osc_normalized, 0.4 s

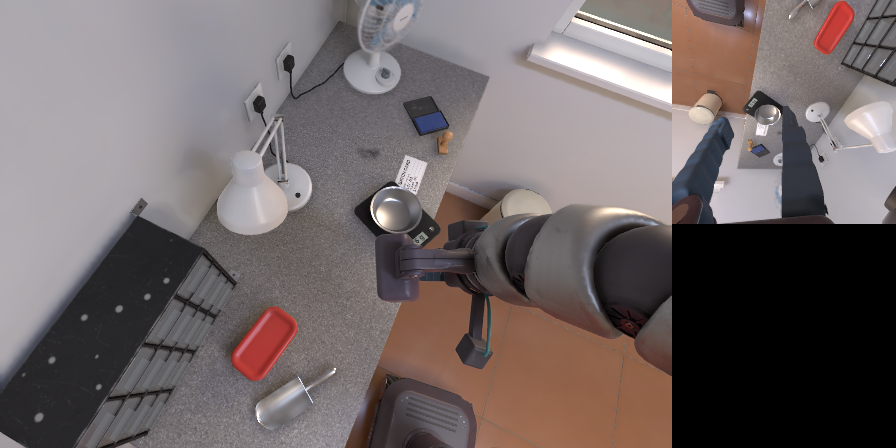R 359 427 1356, 18 19 -96, -34 93 12, 89. Camera 176 525 1874, 38 7 -92, 30 -95 5

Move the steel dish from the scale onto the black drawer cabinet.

[0.268, 0.032, -0.428, 0.119, -0.290, 0.320, -0.32]
